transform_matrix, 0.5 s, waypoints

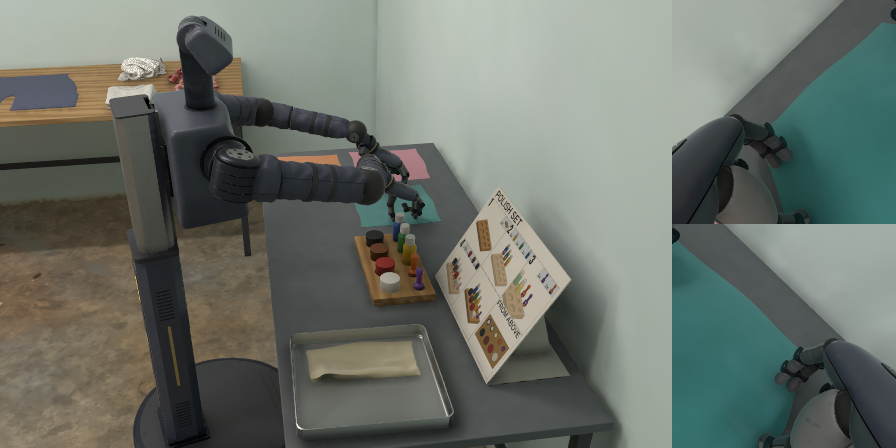R 637 44 22, 7 -2 -100, 99 -12 7, 49, tips 15 15 124, 24 79 126, 6 80 126, -10 40 66, -21 39 59. L 687 241 23, 7 -2 -100, -93 36 -7, 49, tips 15 -15 124, 23 -79 125, 6 -79 126, -10 -40 66, -21 -39 59. Base. Camera -227 -1595 1070, 31 80 -50, 93 -37 -1
right matrix: 0.126 0.989 0.072 0.637 0.992 -0.125 -0.021 0.044 -0.012 0.074 -0.997 0.022; gripper: 0.049; thumb: 0.015 0.015 0.124; index: 0.024 0.079 0.126; middle: 0.006 0.080 0.126; ring: -0.010 0.040 0.066; little: -0.021 0.039 0.059
left matrix: -0.361 -0.930 0.069 0.687 -0.932 0.361 -0.020 0.241 -0.007 -0.072 -0.997 0.023; gripper: 0.049; thumb: 0.015 -0.015 0.124; index: 0.023 -0.079 0.125; middle: 0.006 -0.079 0.126; ring: -0.010 -0.040 0.066; little: -0.021 -0.039 0.059
base: 0.000 0.000 0.000

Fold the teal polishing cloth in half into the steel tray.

right matrix: 0.119 0.990 0.074 0.635 0.993 -0.118 -0.021 0.046 -0.012 0.076 -0.997 0.018; gripper: 0.051; thumb: 0.015 0.014 0.125
left matrix: -0.356 -0.932 0.070 0.681 -0.935 0.355 -0.019 0.244 -0.007 -0.073 -0.997 0.018; middle: 0.006 -0.078 0.126; little: -0.021 -0.039 0.060
base: 0.000 0.000 0.001
